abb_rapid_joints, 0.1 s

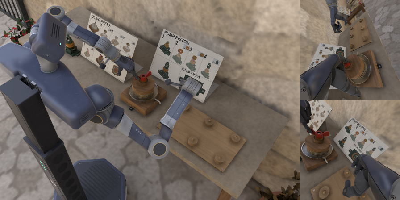R joints 64 59 -49 88 75 -92 -19, 499 -329 201, -8 15 -98, 87 49 0, 28, tips 16 17 106, 16 77 108, 6 44 74, -10 40 66, -22 39 59. L joints 29 100 -98 108 76 -45 19, 440 -19 191, 16 6 -99, -41 91 -1, 67, tips 15 7 125, 17 -106 124, 6 -43 74, -10 -40 66, -21 -40 59. Torso joints 637. Base. Camera -342 -845 1315, 49 42 -76, 65 -76 0
T_ROB_R: MoveAbsJ [63.9,58.7,-49.4,87.6,74.7,-91.8,-18.5], vmax, fine, tool0;
T_ROB_R: g_MoveTo 28.0;
T_ROB_R: Set_thumb [16.4,17.2,106.5];
T_ROB_R: Set_index [16.0,76.5,107.8];
T_ROB_R: Set_middle [6.0,43.8,74.3];
T_ROB_R: Set_ring [-9.9,40.4,66.1];
T_ROB_R: Set_little [-21.6,39.3,59.4];
T_ROB_L: MoveAbsJ [29.5,99.9,-97.9,108.0,76.1,-45.4,18.7], vmax, fine, tool0;
T_ROB_L: g_MoveTo 66.6;
T_ROB_L: Set_thumb [14.8,6.7,124.6];
T_ROB_L: Set_index [16.8,-106.4,123.5];
T_ROB_L: Set_middle [6.4,-43.5,74.0];
T_ROB_L: Set_ring [-9.7,-40.4,65.8];
T_ROB_L: Set_little [-21.0,-39.6,59.1];
Set_torso [636.9];
Set_base [0.0,0.0,0.0];

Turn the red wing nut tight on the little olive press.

T_ROB_R: MoveAbsJ [63.5,58.9,-49.5,87.5,74.6,-91.7,-18.3], vmax, fine, tool0;
T_ROB_R: g_MoveTo 28.4;
T_ROB_R: Set_thumb [15.5,16.9,106.7];
T_ROB_R: Set_index [15.8,75.9,107.9];
T_ROB_R: Set_middle [6.0,43.9,74.0];
T_ROB_R: Set_ring [-9.9,40.5,66.1];
T_ROB_R: Set_little [-21.3,39.2,59.1];
T_ROB_L: MoveAbsJ [31.1,99.6,-98.1,107.1,76.7,-45.5,17.3], vmax, fine, tool0;
T_ROB_L: g_MoveTo 52.2;
T_ROB_L: Set_thumb [14.8,6.1,124.7];
T_ROB_L: Set_index [11.3,-102.0,123.0];
T_ROB_L: Set_middle [6.4,-43.4,73.2];
T_ROB_L: Set_ring [-9.8,-40.3,64.9];
T_ROB_L: Set_little [-20.7,-39.6,59.3];
